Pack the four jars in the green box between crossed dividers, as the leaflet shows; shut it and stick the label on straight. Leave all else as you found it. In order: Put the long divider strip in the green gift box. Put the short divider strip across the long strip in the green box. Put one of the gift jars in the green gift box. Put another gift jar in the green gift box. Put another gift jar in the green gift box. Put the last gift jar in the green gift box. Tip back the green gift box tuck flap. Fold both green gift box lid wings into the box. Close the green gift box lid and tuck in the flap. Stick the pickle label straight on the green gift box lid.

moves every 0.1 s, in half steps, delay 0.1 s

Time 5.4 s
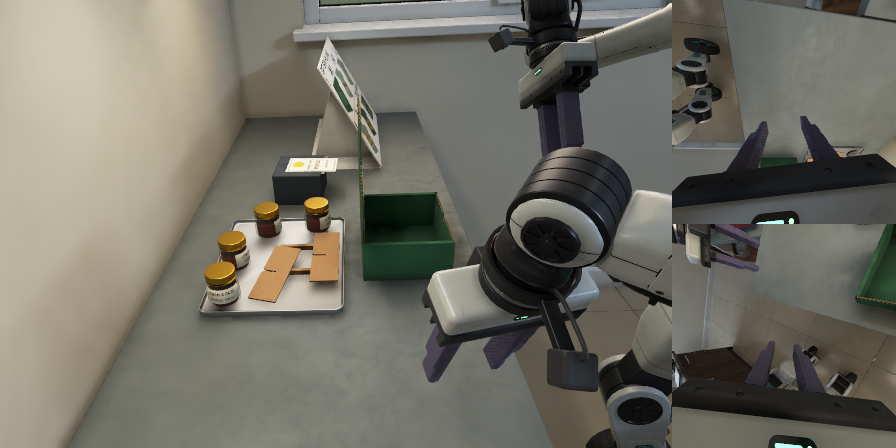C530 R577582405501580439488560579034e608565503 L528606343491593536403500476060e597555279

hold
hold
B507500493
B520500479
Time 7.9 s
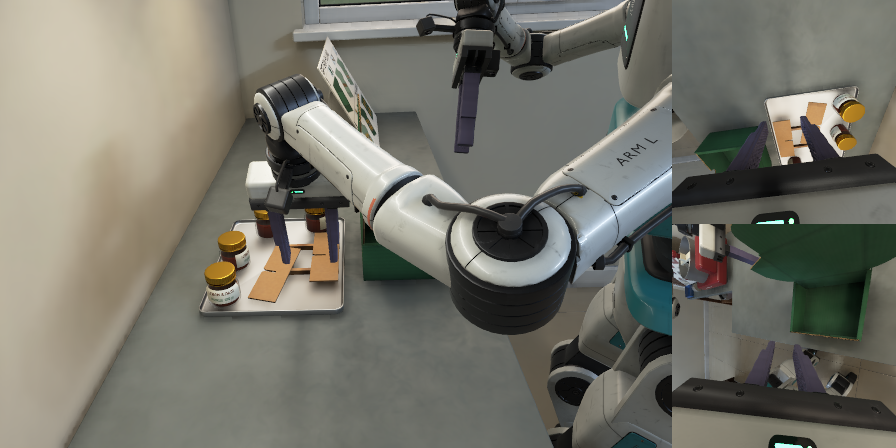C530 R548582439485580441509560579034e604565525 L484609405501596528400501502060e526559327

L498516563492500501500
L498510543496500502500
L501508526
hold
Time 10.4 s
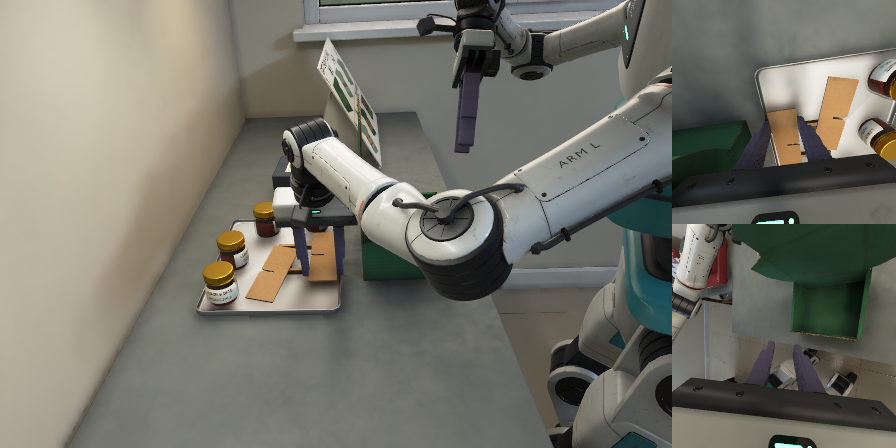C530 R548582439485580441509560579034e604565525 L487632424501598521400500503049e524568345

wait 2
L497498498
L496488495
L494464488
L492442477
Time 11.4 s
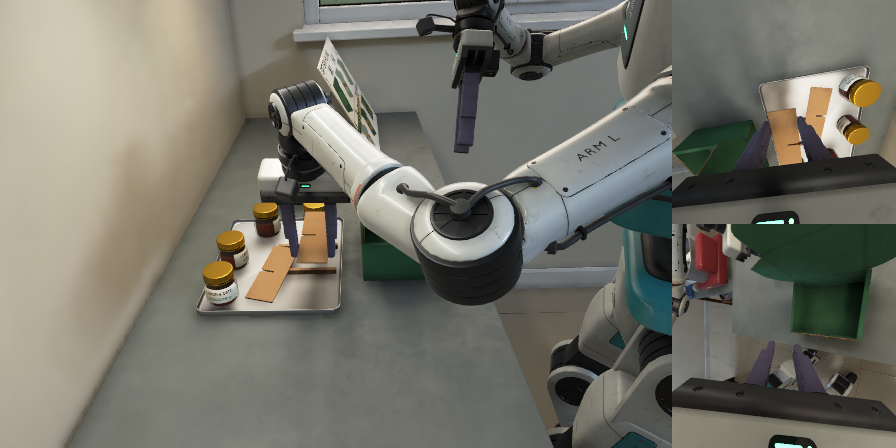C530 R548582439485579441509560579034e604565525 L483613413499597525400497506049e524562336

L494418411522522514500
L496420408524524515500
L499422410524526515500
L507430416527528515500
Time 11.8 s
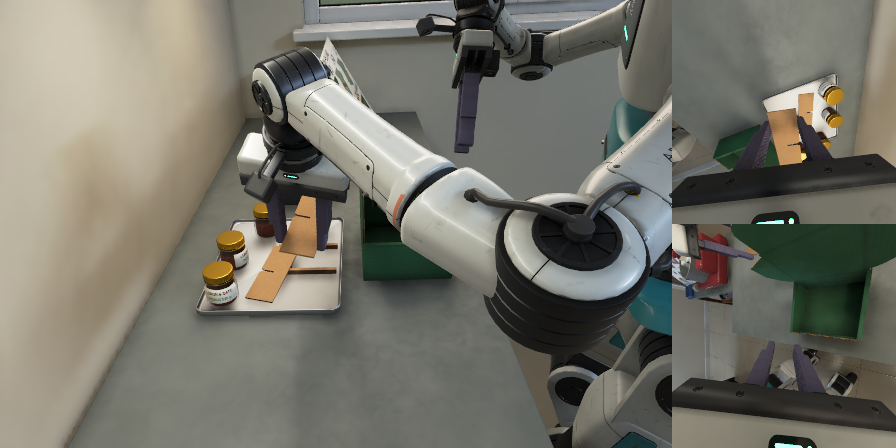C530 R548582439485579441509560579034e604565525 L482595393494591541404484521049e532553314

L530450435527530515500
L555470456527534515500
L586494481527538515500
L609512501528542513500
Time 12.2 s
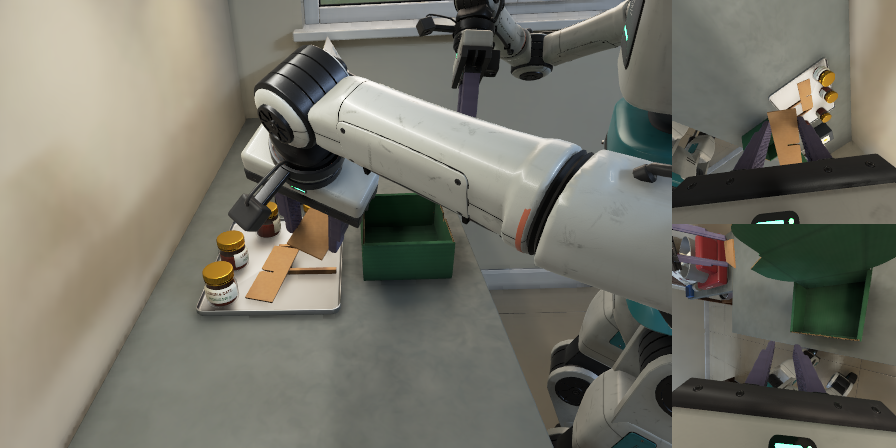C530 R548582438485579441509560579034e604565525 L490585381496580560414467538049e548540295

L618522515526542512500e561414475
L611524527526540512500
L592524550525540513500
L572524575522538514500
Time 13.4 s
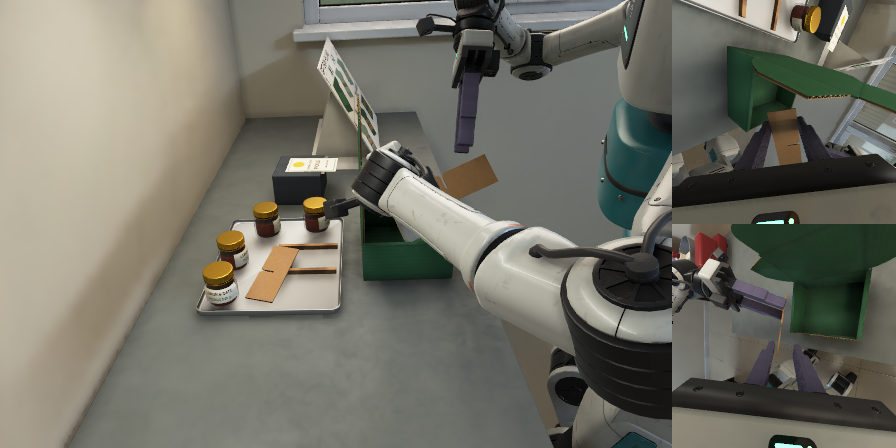C530 R548582439485580441509560579034e604565525 L529599427529552580464428559049e542556304

L505508511
hold
hold
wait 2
R497508498
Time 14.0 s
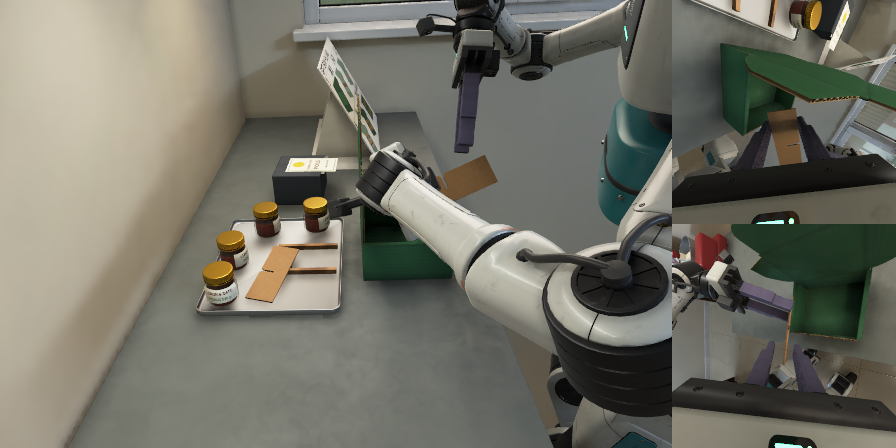C530 R548582439485580441509560579034e604565525 L530601429528552581464428559049e541558306

R496516495
R493526490
R492534484
R491536481
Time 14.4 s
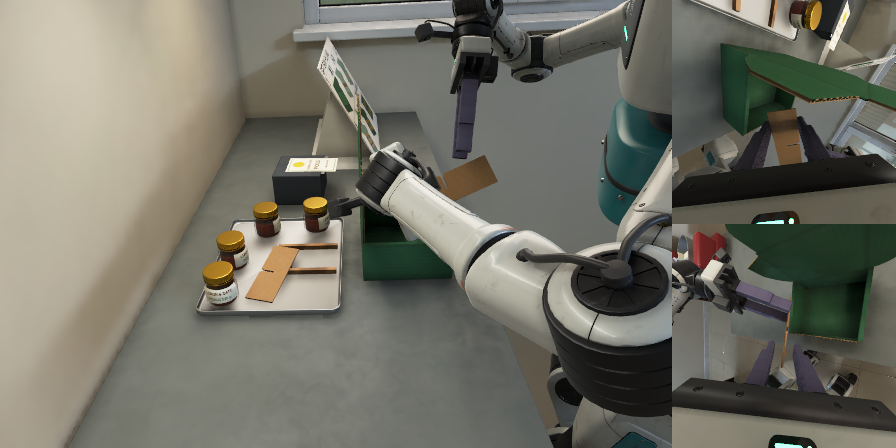C530 R547586438485580441509560579034e604567524 L530600429528552581464428559049e541558306

R493532482
R495522486
R497512490
R499506494
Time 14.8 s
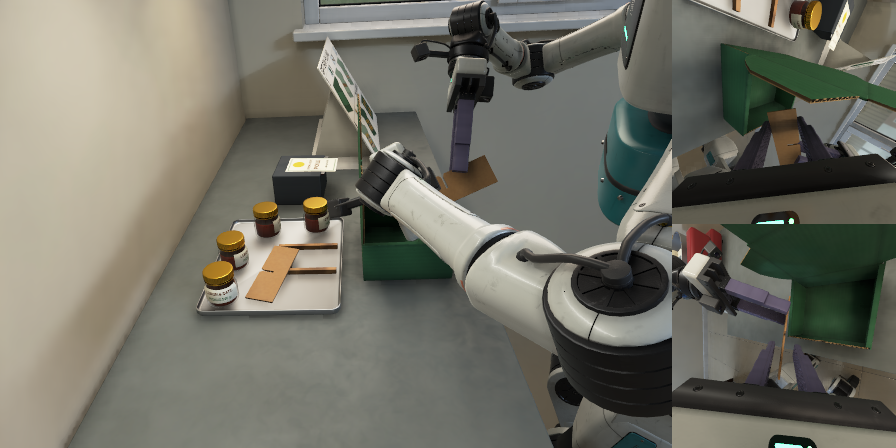C530 R546592434485579441509560579034e604570522 L530600429528552581464428559049e541558306

hold
hold
R500500500500498500466
hold
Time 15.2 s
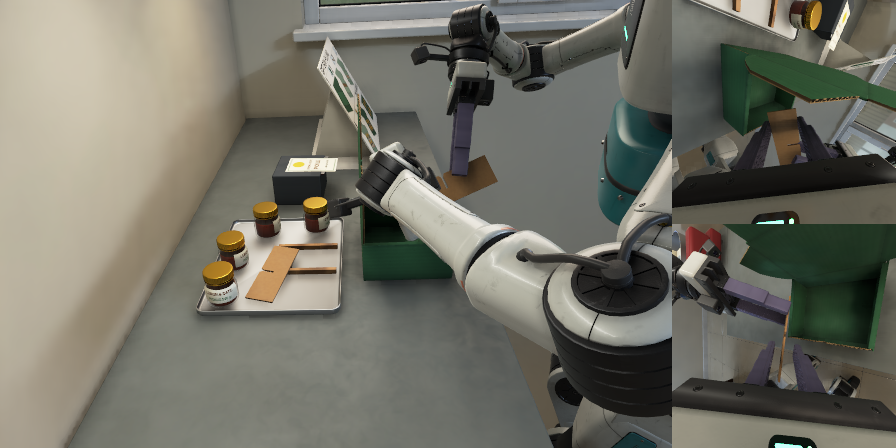C530 R545593433485580441509560579034e604571521 L530600429528552581464428559049e541558306

hold
hold
hold
hold
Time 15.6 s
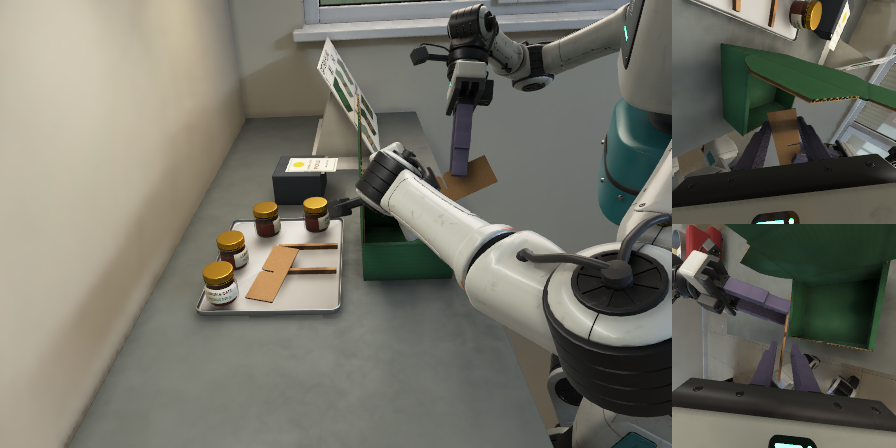C530 R545593433486580441508560579015e604571521 L530600429528552581464428559049e541558306

hold
hold
hold
L500500500500500500515
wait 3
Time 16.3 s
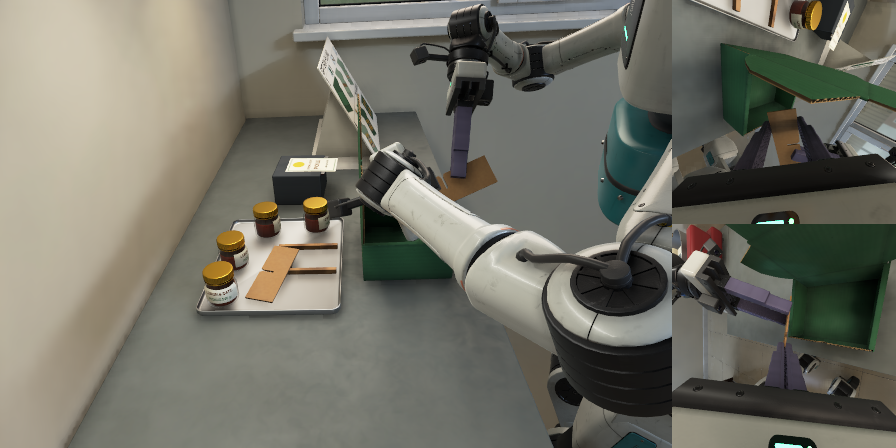C530 R545593433485579441508560579002e604571521 L530601429528552581464428559049e541558306

hold
hold
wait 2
L497492488500502500500
L489484475500504503500
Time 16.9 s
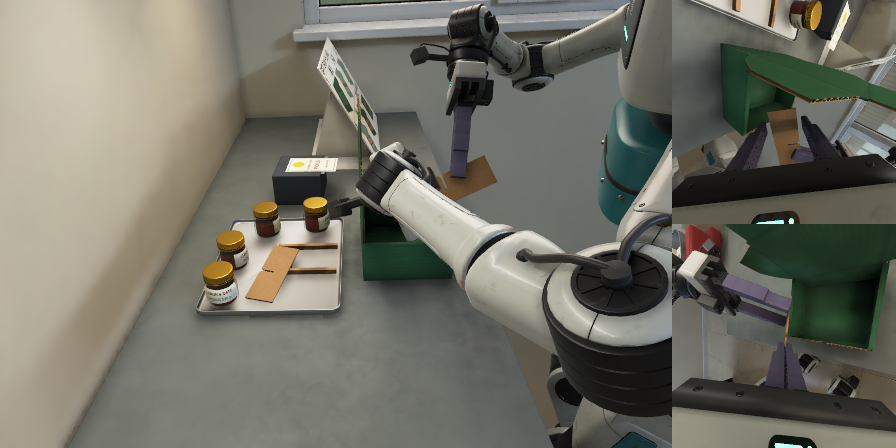C530 R545593433485580441508560579002e604571521 L530601429528552581464428559064e541558306

L476470458500510507500
L463458443499518514500
R496502502500494503500 L444448431497532525500
R491504506501484508500 L433444426495546534494
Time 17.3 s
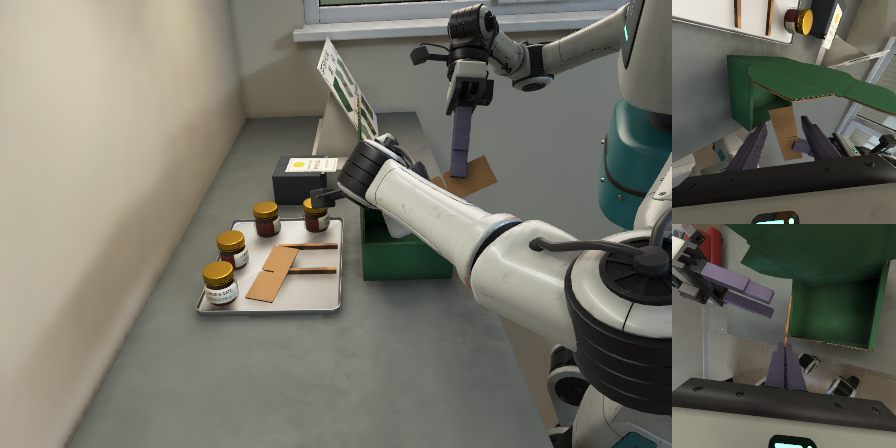C530 R545593433485580441508560579002e604571521 L525594420531554578473426562064e542554303

R483510513504470518500 L425444430496554539500
R477514518507458525500 L419452441495556541500
R473516520508446530500 L418474467494556542500
R470518520508440533500 L417500498492556541500
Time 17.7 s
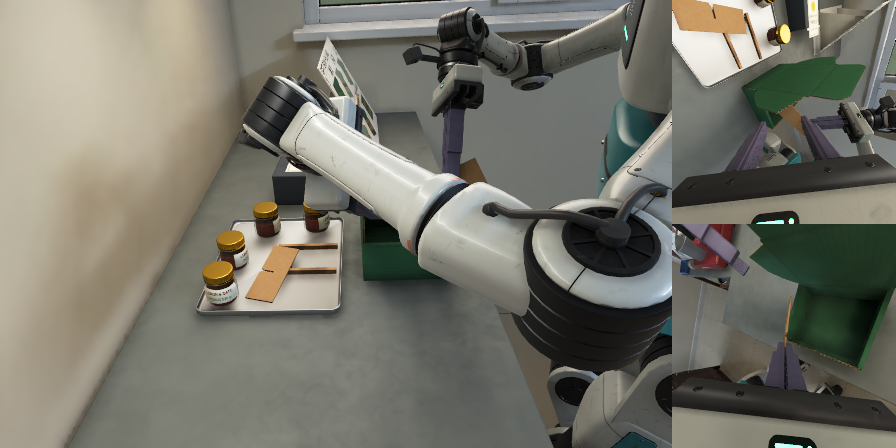C530 R542595435489580441484557580002e602570521 L508583406541566563518426565064e534552311

R469520522507440535500 L415528532489556542500
R468520524508440536500 L413546558489554542500
R468520524508438536500 L416556570491554543500
R468518524508438536500 L419560570490554545500
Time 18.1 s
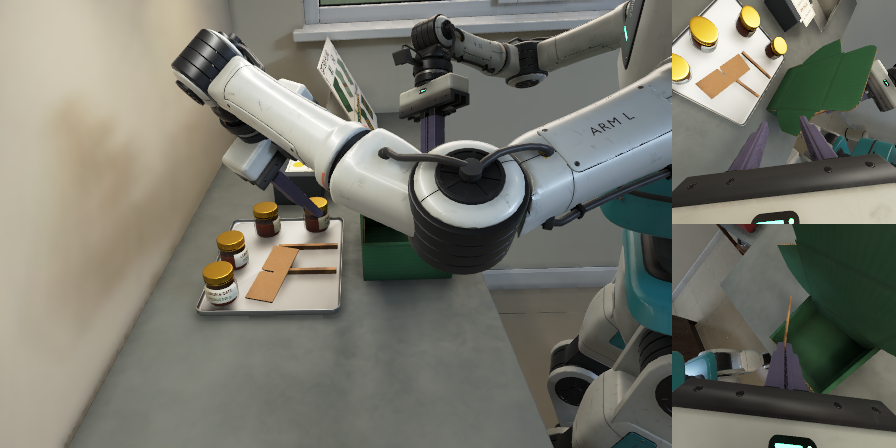C530 R536599440495581442437543565002e598568519 L490587411541581543563441551058e520550337

R468520524508440536500 L429560562490554545500
R468520524508440536500 L443558557492556544500
R469518522510444534500 L455556551494556542500
R474514518508450530500 L462554544494556542500
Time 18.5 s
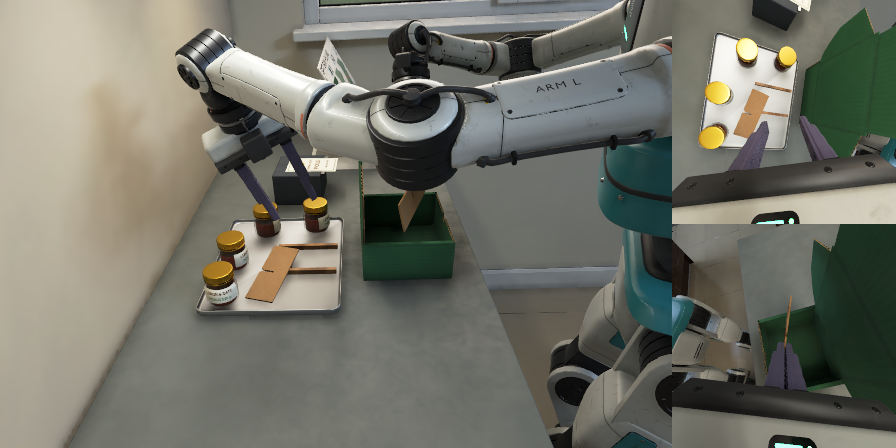C530 R529603446499584446406518530002e594565516 L476599424528593524592467520058e516545362

R482510514506464522500 L472550539494554538500
R488508509503478512500 L478544533495548531500
R495504504501490506500 L482532524497534525500
L488520516498520516500
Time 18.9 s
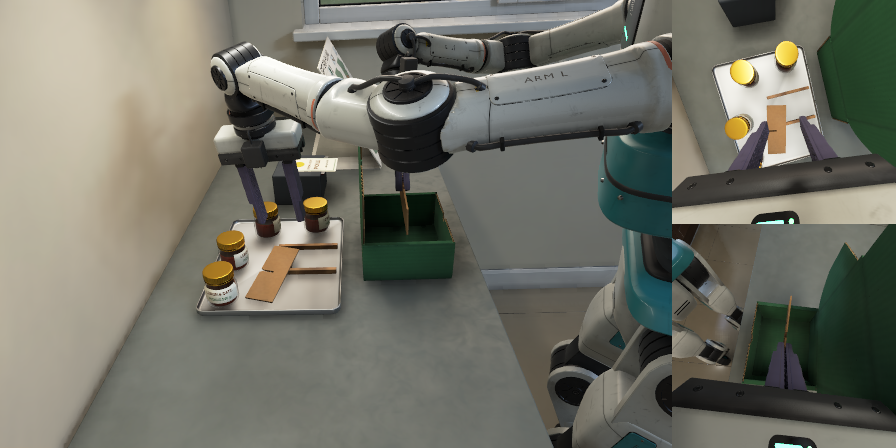C530 R524606449500587450400502503002e591563514 L470609433510599513598493482058e517546372

L492508507500510507500
hold
hold
hold
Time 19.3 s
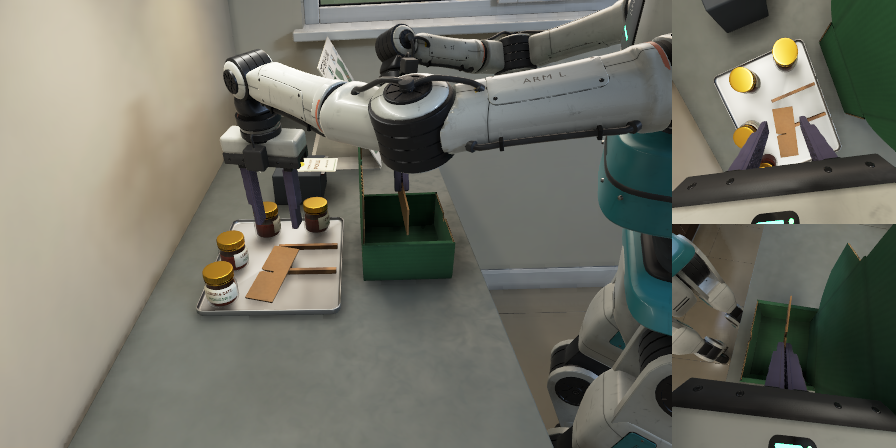C530 R524606449500587450400501502002e591563514 L468612435504599511596500472058e517547373

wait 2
R498506499502500501500 L500510500
R498514499 L500522500
R498528499 L500540500
R500542500 L500554500
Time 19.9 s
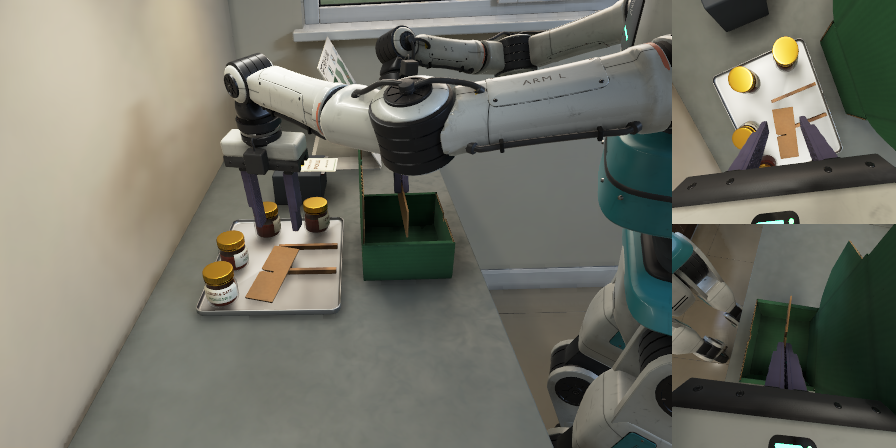C530 R524607449499587450400500502002e591564514 L468614435504599512596500472058e517548373

R500552500499500502500 L500562500
R500554500 L497558500
R500550500 L498546499502498501500
R500542500 L498532499
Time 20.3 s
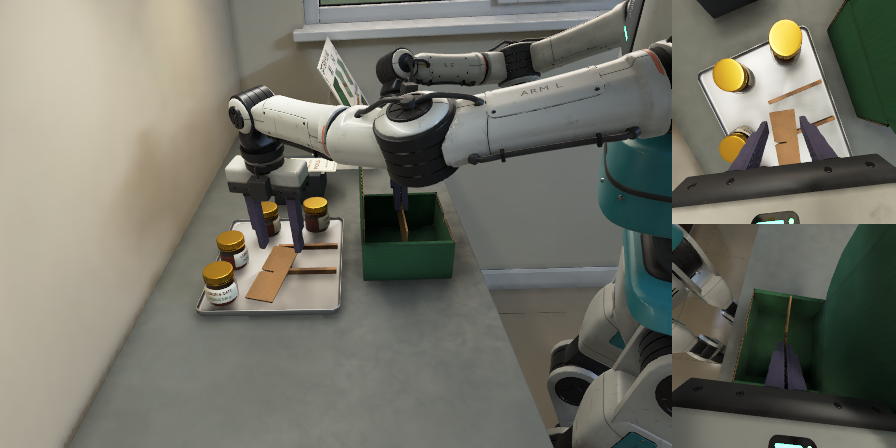C530 R524618449499587450400500502002e593568513 L468627435504599512596499472058e519553375

R500532500 L498520499
R500524500 L499510502
R500516500 L500504500
R500508500
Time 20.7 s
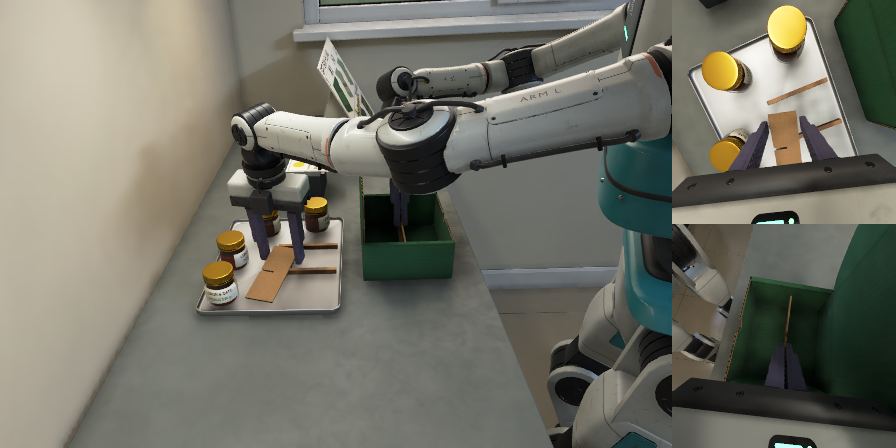C530 R524625449499587450400500501002e594571512 L468632435503599512596500473058e520555376

hold
R500502500
R500502500500500500514 L500500500500500500482
hold
hold
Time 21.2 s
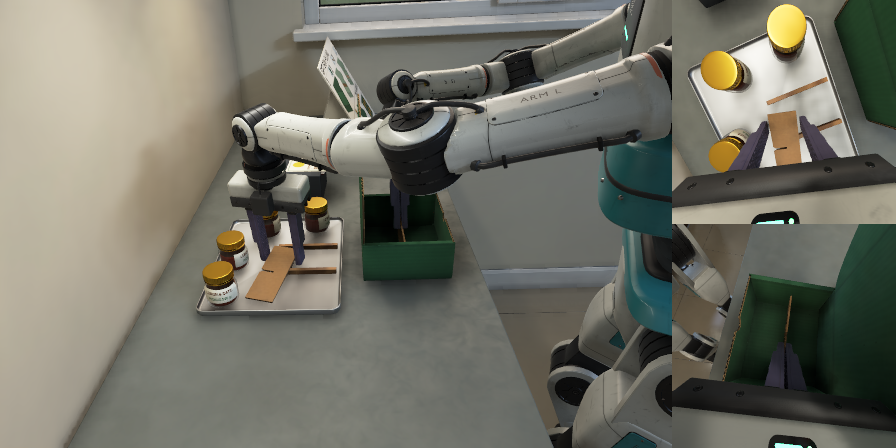C530 R524626449499587450400500502002e594571512 L468632435503599512596500473058e520555375

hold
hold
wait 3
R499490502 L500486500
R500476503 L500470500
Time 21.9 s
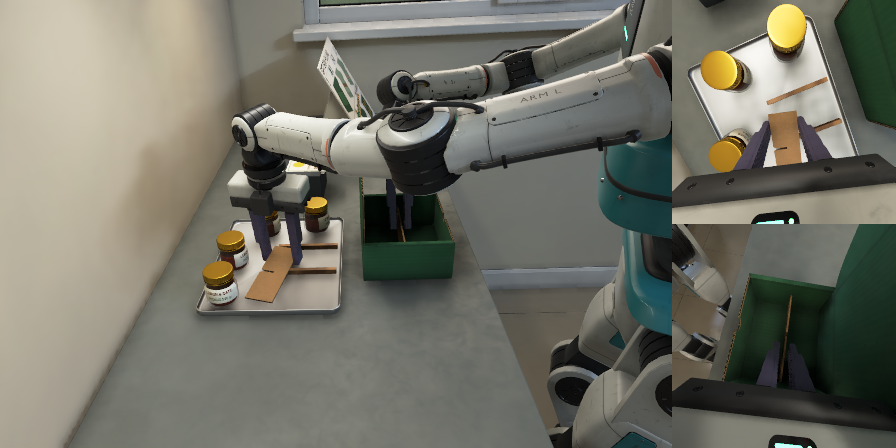C530 R524627449499587450400500502016e594571512 L468632435503599512596500473049e520555375

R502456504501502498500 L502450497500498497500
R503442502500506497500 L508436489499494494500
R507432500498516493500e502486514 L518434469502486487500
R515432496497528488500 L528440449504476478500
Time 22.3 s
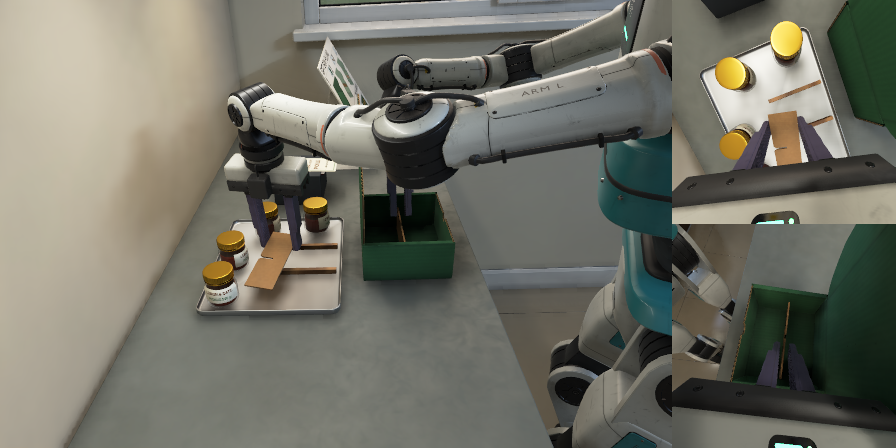C530 R524618449498587450400500504016e593568514 L468622434504599512597499475050e518551372

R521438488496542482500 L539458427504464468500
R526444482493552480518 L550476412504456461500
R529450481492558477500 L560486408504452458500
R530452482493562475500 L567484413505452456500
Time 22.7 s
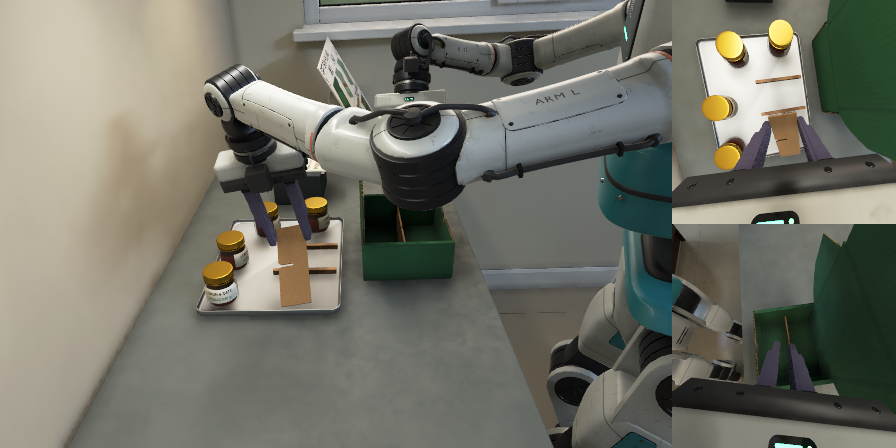C530 R529604447493585448406512533016e596566518 L476612419521596518598479500049e517551356

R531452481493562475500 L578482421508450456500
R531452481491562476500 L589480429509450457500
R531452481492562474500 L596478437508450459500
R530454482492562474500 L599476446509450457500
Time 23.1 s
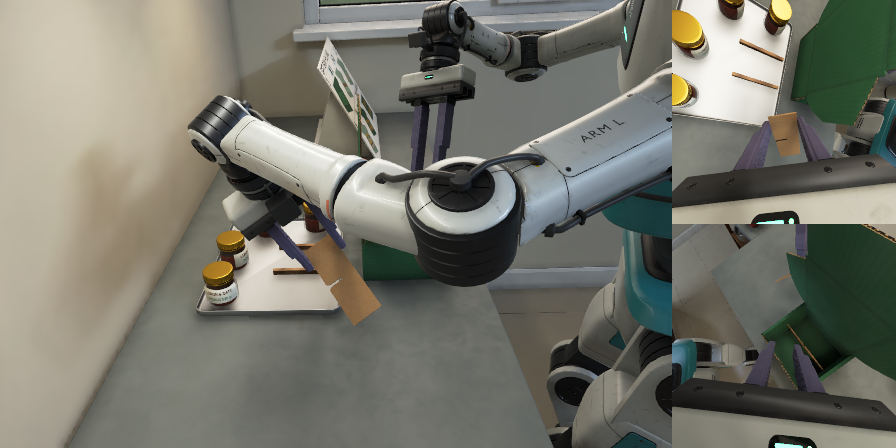C530 R535593443483584449434530569034e600565522 L492608401539586534581450532049e523555331

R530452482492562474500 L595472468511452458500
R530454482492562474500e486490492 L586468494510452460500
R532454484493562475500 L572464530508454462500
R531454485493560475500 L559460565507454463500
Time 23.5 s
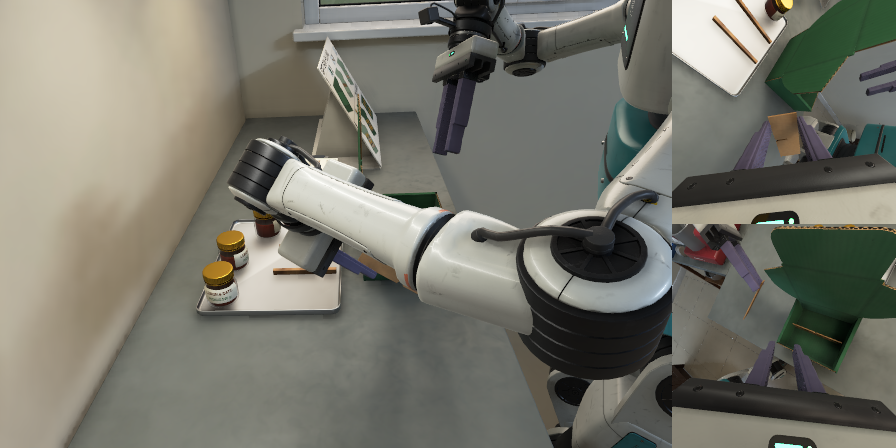C530 R542583439476585453479543588034e599562522 L512602394546570554547429552049e537553308

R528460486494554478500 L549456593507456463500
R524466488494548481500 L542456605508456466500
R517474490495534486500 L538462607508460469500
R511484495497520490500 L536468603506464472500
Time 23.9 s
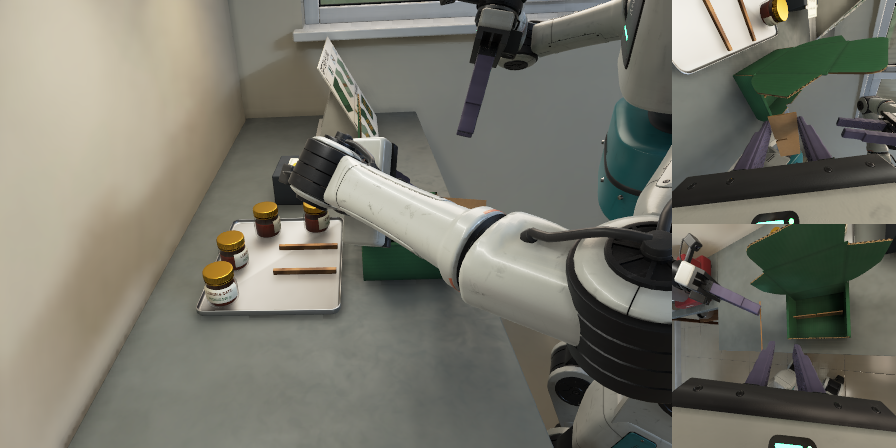C530 R548574436471587460523547585034e593557520 L523593412542556572508419559049e541552304

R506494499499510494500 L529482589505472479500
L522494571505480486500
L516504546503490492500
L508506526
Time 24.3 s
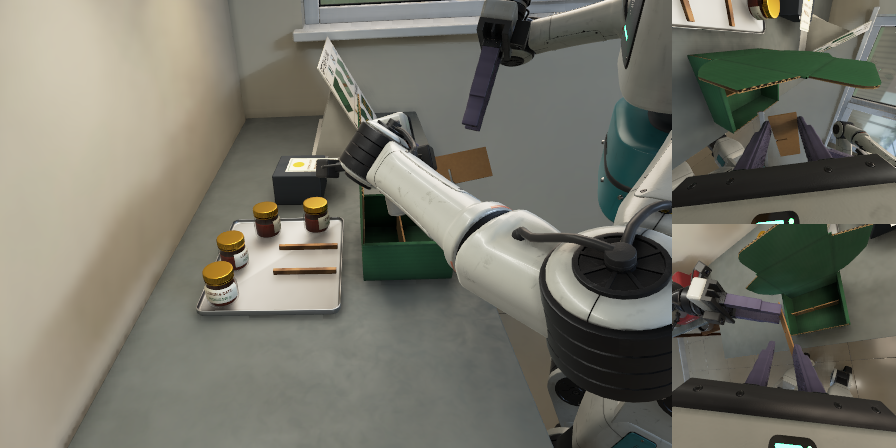C530 R550572435471588462533547582034e591556519 L530589430534547581482418555049e539556307

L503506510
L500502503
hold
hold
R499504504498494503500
